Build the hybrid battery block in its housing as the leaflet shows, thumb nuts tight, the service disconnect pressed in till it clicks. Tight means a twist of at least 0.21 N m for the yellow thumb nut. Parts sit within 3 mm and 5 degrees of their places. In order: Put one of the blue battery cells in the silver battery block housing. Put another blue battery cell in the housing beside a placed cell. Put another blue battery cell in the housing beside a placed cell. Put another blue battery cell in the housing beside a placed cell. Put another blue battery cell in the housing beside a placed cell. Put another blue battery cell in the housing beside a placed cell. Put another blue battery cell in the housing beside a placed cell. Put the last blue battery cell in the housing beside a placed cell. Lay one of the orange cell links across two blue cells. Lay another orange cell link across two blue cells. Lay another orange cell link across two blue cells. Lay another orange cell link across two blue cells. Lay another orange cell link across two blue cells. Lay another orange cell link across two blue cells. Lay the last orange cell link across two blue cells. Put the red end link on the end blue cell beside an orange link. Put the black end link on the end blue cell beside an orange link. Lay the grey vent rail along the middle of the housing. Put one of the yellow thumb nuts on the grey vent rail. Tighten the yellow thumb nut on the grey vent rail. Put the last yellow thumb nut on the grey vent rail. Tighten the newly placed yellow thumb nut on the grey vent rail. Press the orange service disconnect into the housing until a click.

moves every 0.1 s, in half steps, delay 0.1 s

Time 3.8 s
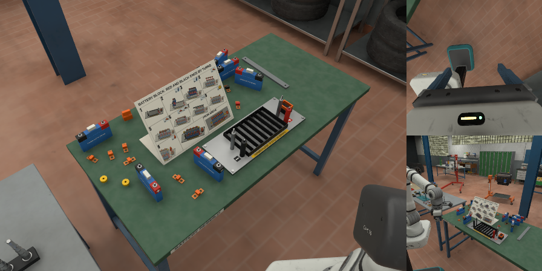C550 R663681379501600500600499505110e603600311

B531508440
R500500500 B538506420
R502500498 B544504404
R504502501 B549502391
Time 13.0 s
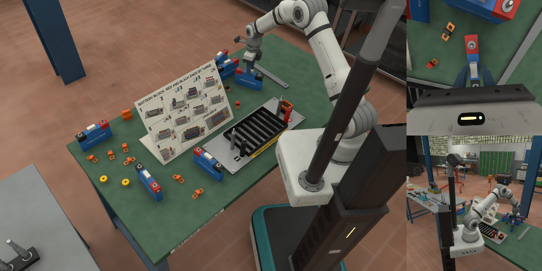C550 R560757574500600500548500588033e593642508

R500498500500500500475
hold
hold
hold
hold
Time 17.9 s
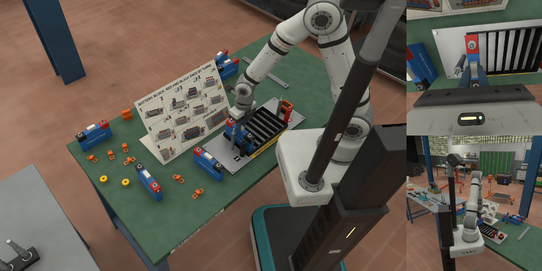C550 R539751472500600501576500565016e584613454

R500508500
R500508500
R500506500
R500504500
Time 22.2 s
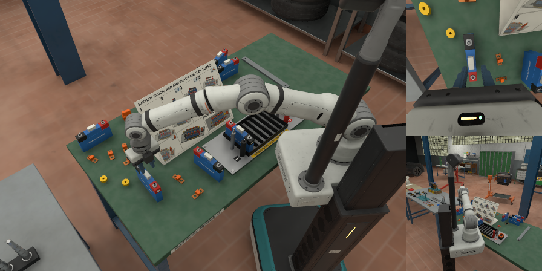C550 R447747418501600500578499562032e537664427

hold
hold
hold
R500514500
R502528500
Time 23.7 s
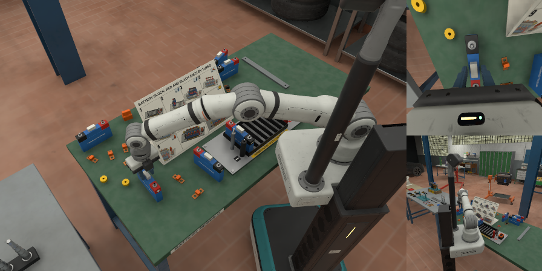C550 R446757417500600500578500562032e534671426

hold
hold
hold
hold
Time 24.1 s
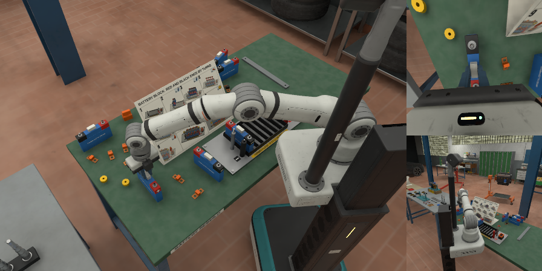C550 R446757417500600500578500562016e534671426

hold
R500484500
R502466502
R514430507
R533402520
R563386538
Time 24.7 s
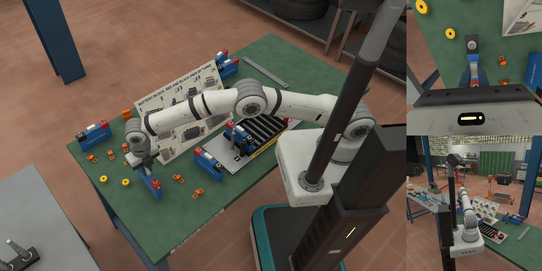C550 R449746419500600500578500562016e538661427

R591394555
R611412567
R621430574500498500500
R626446577
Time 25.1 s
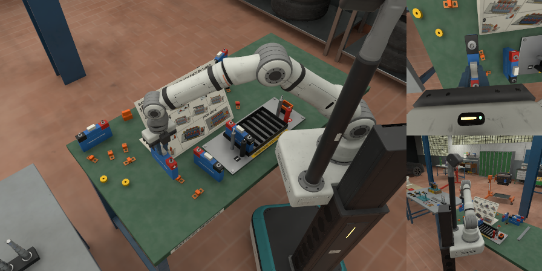C550 R466731429499600500578500562016e550640431

R628454578
R632462578500498498500
R632466580
R632470580
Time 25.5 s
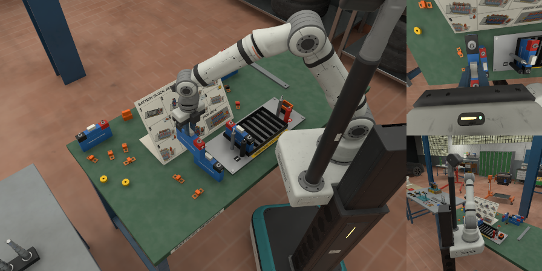C550 R491723445499600500577501564016e570620439

R630470580
R630472580502498500500
R630472580
R632476580
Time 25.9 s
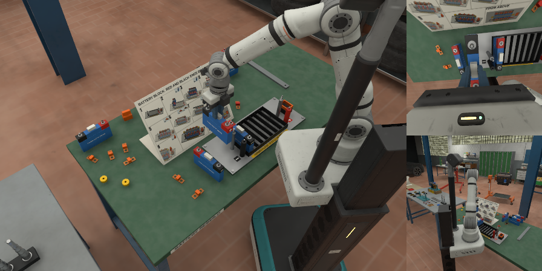C550 R517718461499600500577500564016e590608443

R628486578500498498500
R614512569
R593542557
R558568535
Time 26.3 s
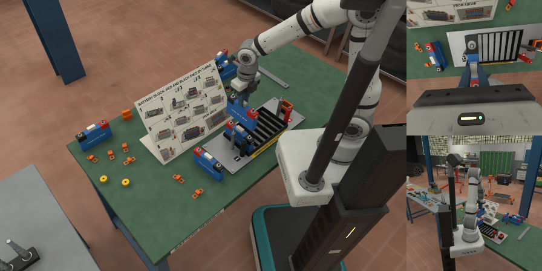C550 R541718475500600500576500565016e608603445

R528582517
R504586501
R495582495
R495568493
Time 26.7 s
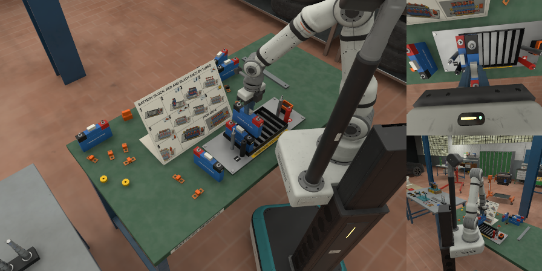C550 R546735478500600500576500565016e602605450

R497552495
R498532498
R500516498
R500504500
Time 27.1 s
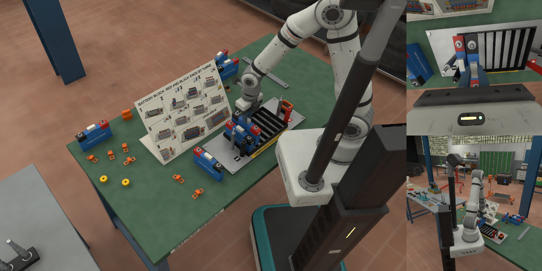C550 R545746478500600500576500565016e592609454

hold
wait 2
R500500498
R497504496
R499506496
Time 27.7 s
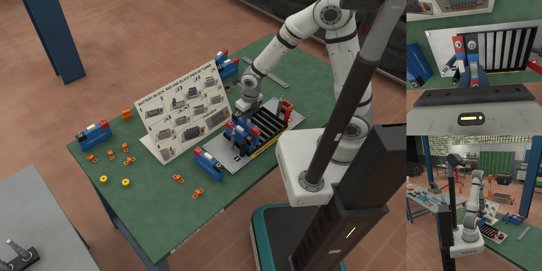C550 R545747478500600500576500565016e591610455

R500506498
R502506500
R500508500
R500508500
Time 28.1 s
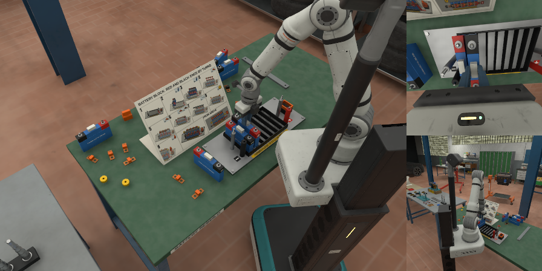C550 R545749477500600500576500565016e589611456

R502508498
R502508500
R500508500
R500506500
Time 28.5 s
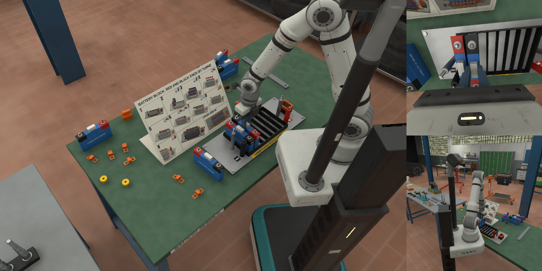C550 R545752477500600500576500565016e587612457

R500506500
R502508500
hold
R500500500
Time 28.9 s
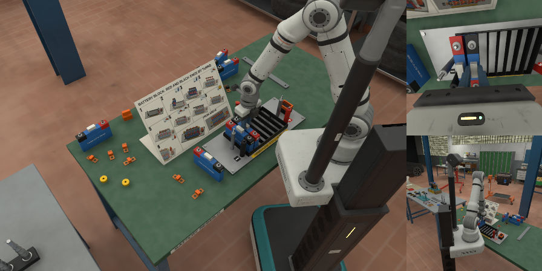C550 R545754477500600500576500565016e585613458

R500496500
hold
hold
hold
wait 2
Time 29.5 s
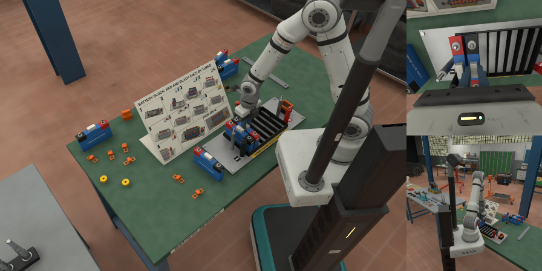C550 R545754477500600500576500565016e585614458

R500500500500500500515
R500500500500500500508
hold
hold
hold
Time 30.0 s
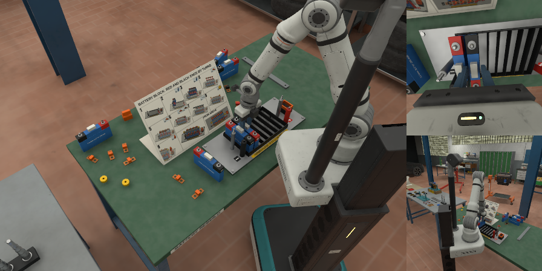C550 R545754477500600500576500565027e584614458

hold
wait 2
R500486500
R500470498
R497446495
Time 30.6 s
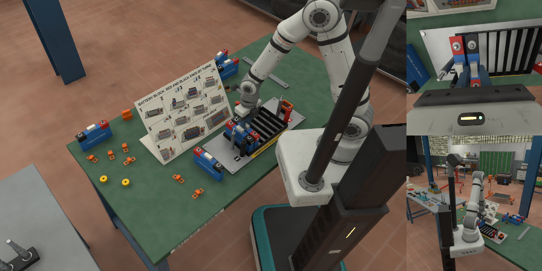C550 R545753477500600500576500565024e585613457

R489432488
R462436465500498500500
R435454440500496500508
R412480416500494500500
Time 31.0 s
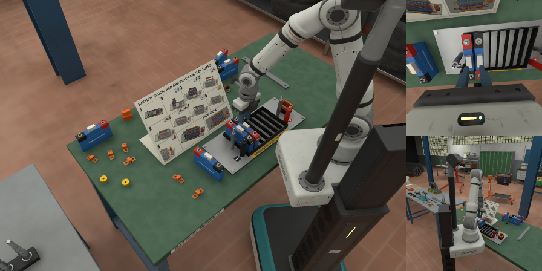C550 R540741472500600500575500566024e593608452

R402498407500492500500
R399512404498492500500
R399520404498494500500
R409524412498494500500
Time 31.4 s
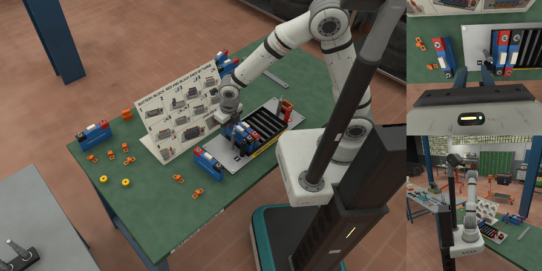C550 R521740454500600500572500569032e584611444

R422526424
R442524446498496502500
R462522465
R480516482
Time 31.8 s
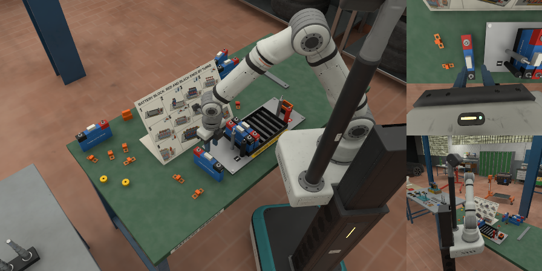C550 R506745440500600500570500572032e570619437

R492512491
R498506498500500500500
hold
hold
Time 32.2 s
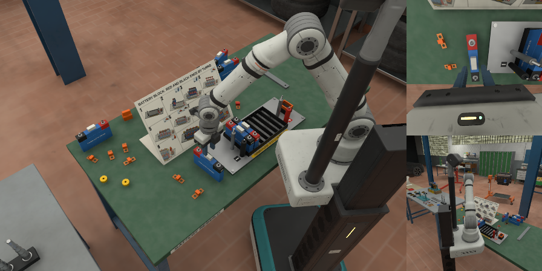C550 R505747439500600500570500572032e569621437

R500500500
hold
R500508500
R500522498
R500536498
R498544498
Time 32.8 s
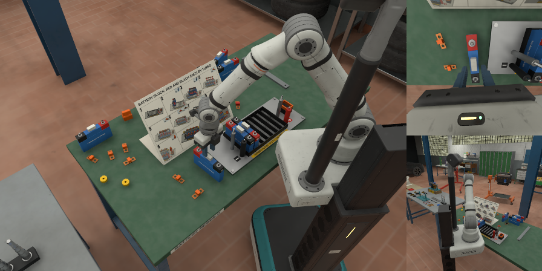C550 R505750438500600500570500572032e568621437

R500540500
R500526500
R500512500
R500504500
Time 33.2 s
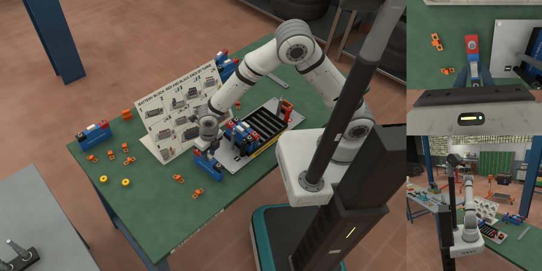C550 R505757438500600500570500572032e563625437

hold
hold
R500500500500500500476
hold
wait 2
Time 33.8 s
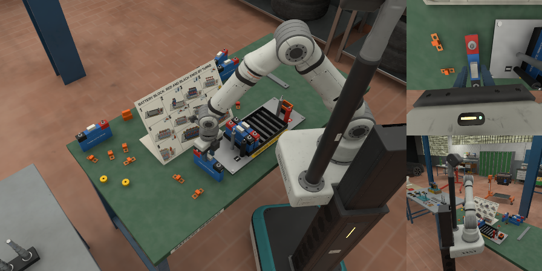C550 R505757438500600500570500572031e563626437

hold
hold
hold
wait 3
R500486500
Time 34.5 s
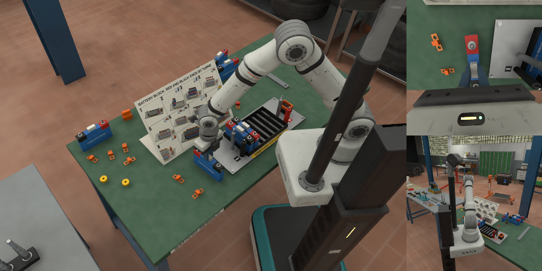C550 R505757438500600500570500572016e563626437

R502470500
R502436502
R505408505
R516378517
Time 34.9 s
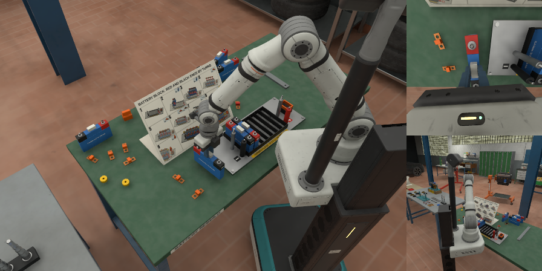C550 R505747439500600500570500572016e569620437

R531370531500502500500
R551376549
R568396564500504500500
R583420579500504500500
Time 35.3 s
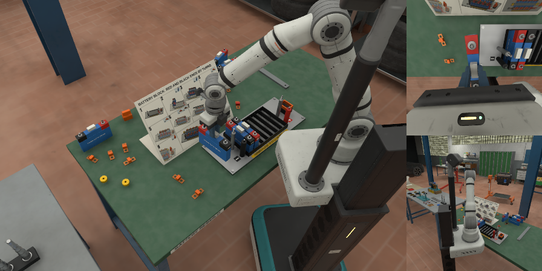C550 R514723447500600500571500571016e588609440

R593442589500506500500
R600464594500506500500
R603480598500506500500
R605496597500504500500
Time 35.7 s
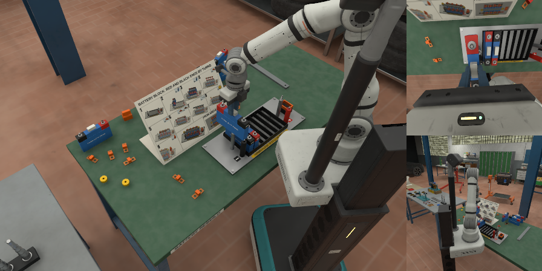C550 R531716463500600500573500568016e602604442

R603510596502504500500
R587536580502504500500
R566558562500504500500
R538574535
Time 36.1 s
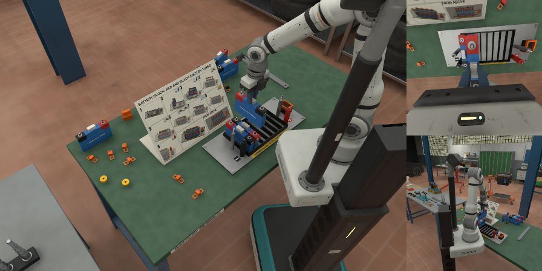C550 R550720481499600500575501566016e613602445

R515578513500502498500
R500578498
R495574493
R495560493
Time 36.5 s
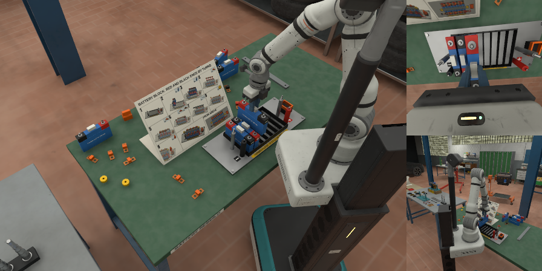C550 R552737484500600500576500565016e604605452

R497544495
R500526498
R502514500
hold
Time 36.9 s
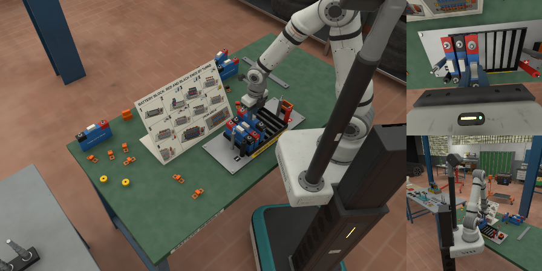C550 R551746483500600500576500565016e595609457

hold
R500496498
hold
hold
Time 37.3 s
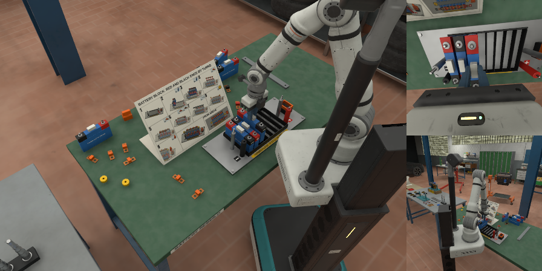C550 R551746483500600500576500565016e594609457

R500498500
R500502498502500500500
R498506498
R497506496
R500506498
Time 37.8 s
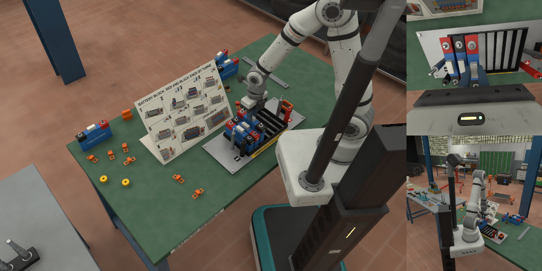C550 R551748483500600501576500565016e593610457

R502506500
R502508500
R502508500
R502508500
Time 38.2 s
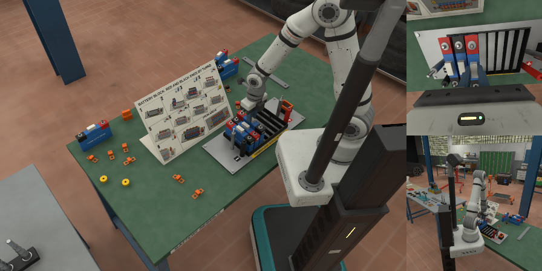C550 R551750482500600500576500565016e591611458

R500506500
R500508500
R500508500
R502508500
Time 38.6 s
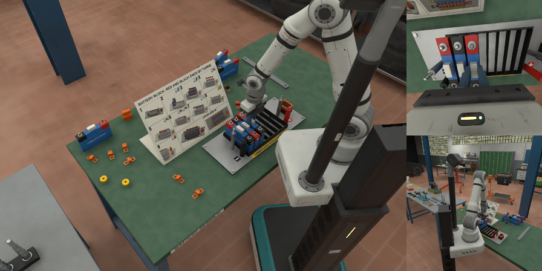C550 R551753482500600500576500565016e588612460

R502506500
R502504500
R500500500
R500500500502500500500
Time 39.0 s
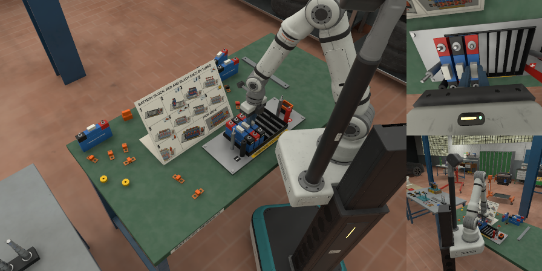C550 R551754482500600500576500565016e588613461

hold
hold
R500504500500500500514
R500502500500500500508
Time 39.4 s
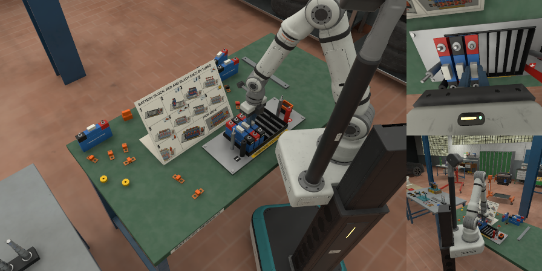C550 R551754482500600500576500565016e588613460

hold
hold
hold
hold
hold
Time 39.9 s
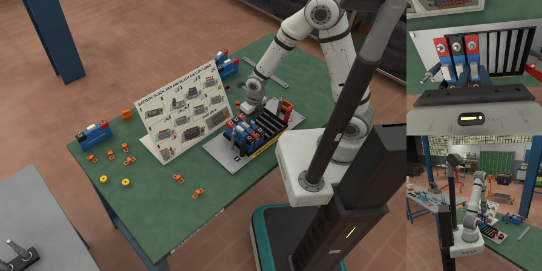C550 R551755482500600500576500565024e587613461

hold
R500486500
R500470502
R500450508
R499444525
R495452566
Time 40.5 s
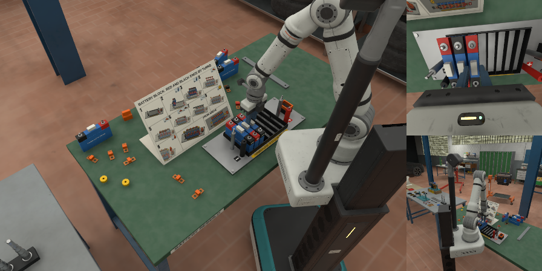C550 R551749483500600501576500565024e592610458

R493470609500500500508
R491486638
R491496649
R489502649
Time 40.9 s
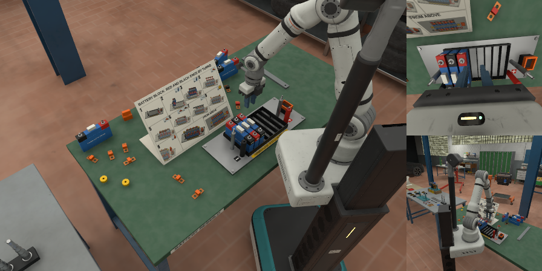C550 R550742502500600500576500565031e595611464

R485506650500498500500
R473508648
R458510645
R435510635
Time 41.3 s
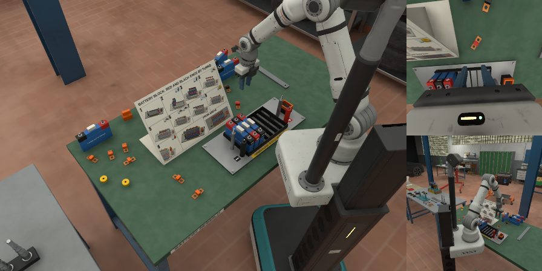C550 R547743532500600499575501566032e591620481

R417512625
R397512608
R386512594
R382510575502498502500
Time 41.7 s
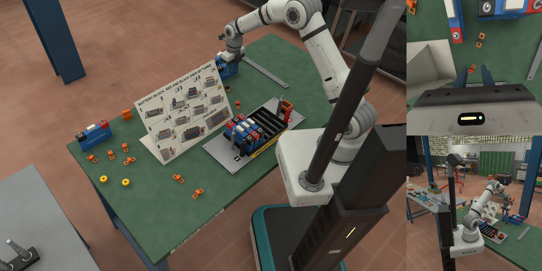C550 R532744557500600499575500566032e581636496

R389510559
R412508540
R436506525
R462504514
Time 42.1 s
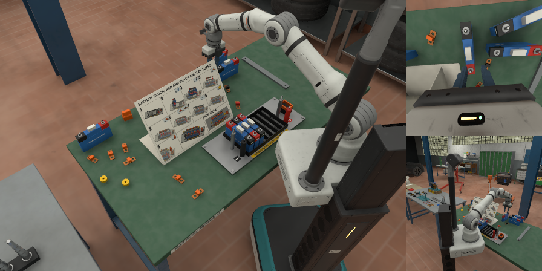C550 R512746570500600500575500566032e570658504

R477502507
hold
hold
R500500500
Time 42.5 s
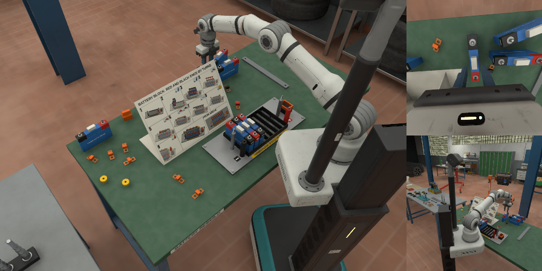C550 R506747572500600500575500566032e567665505

hold
hold
R500514500
R500530500
R500544500
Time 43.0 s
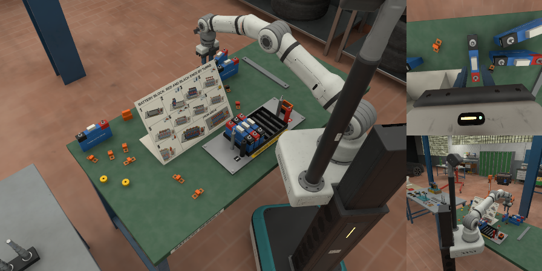C550 R506747572500600500575500566032e567665505

R500544500
R500534498
R500522498
hold
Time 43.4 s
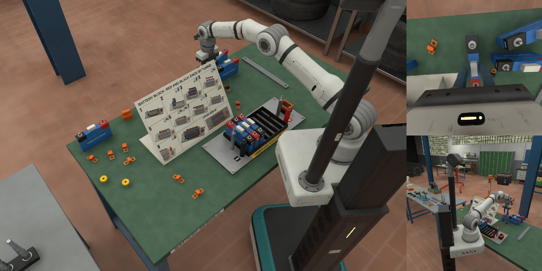C550 R506756572500600500575500566032e566669506

hold
hold
R500498500500502500476
hold
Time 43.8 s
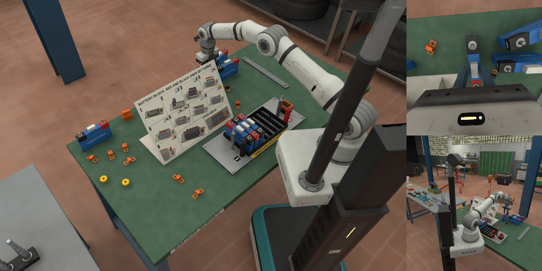C550 R506757572500600500575500566032e565669506

hold
hold
hold
R500500500
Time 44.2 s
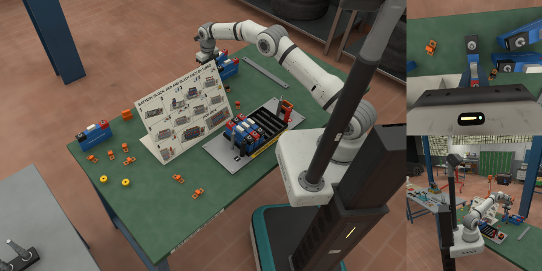C550 R506757572500600500576500565016e565669506

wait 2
R500486500
R500468498
R503432495
R508402490
R524380475
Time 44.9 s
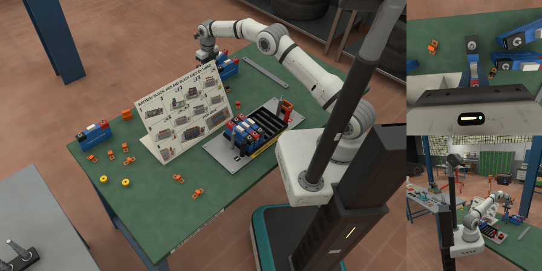C550 R506752572500600500576500565016e566666505

R542382453
R563406428
R582442408
R592476398
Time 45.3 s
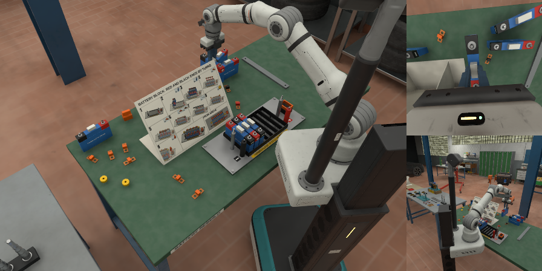C550 R513731564499600501576500565016e574645497

R597494393
R598502389
R596502387
R591502386
